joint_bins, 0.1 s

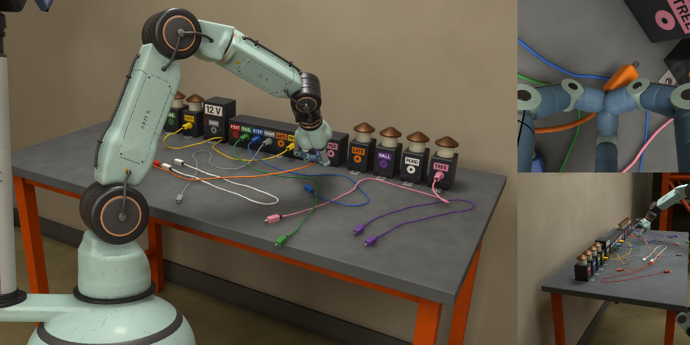R joints 63 13 102 50 41 5, 371 -456 52, 49 -22 -84, -18 -97 15, 0, tips 0 -7 133, 7 4 129, -6 7 133. Torso joints 17. Base. Camera -1051 -278 582, 93 -1 -37, -1 -100 2

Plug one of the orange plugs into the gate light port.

132 135 123 135 126 114 0 128 128 128 127 128 128 129 128 127 128 128 128 128
